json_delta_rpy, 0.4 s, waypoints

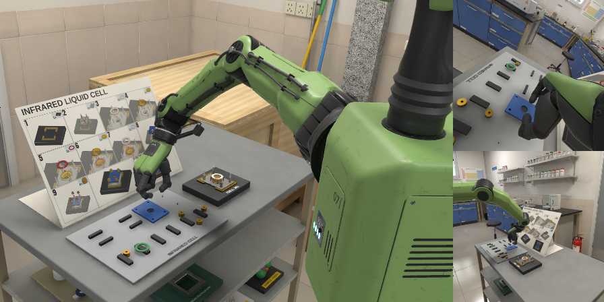R 358 -557 50, -9 8 -99, 69 73 -1, 14, tips 17 26 106, 17 67 108, 6 43 74, -10 40 66. Base. Camera 320 457 658, -12 -90 -42, -99 10 7

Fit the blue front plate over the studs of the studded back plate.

{"arm": {"position": {"x": -0.1, "y": -0.9, "z": -38.2}, "rotation": {"roll": -7.0, "pitch": -1.7, "yaw": -1.4}, "grip": 0.10, "thumb": {"thumb_x": 0.4, "thumb_y": 3.5, "thumb_z": -0.5}, "index": {"index_x": 0.7, "index_y": -4.7, "index_z": -1.0}, "middle": {"middle_x": 0.0, "middle_y": 0.3, "middle_z": -0.4}, "ring": {"ring_x": 0.0, "ring_y": 0.2, "ring_z": -0.6}}}
